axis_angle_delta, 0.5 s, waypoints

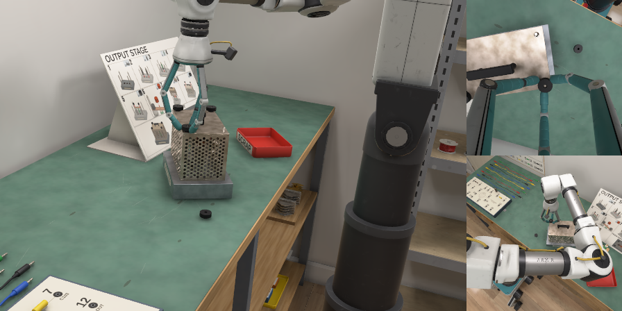R 446 -184 173, 0 0 -100, 13 99 0, 22, tips 0 -16 199, 15 9 199, -16 9 200. Base. Camera 8 906 560, 27 -89 -36, -94 -32 9

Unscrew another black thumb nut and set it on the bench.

position: 0.0 0.0 0.0; rotation: 0.00 0.00 1.00 40.0; gripper: 0.4; thumb: 0.0 2.2 -0.9; index: -2.9 -1.8 -1.5; middle: 3.1 -1.6 -1.5
base: 0.0 0.0 0.0
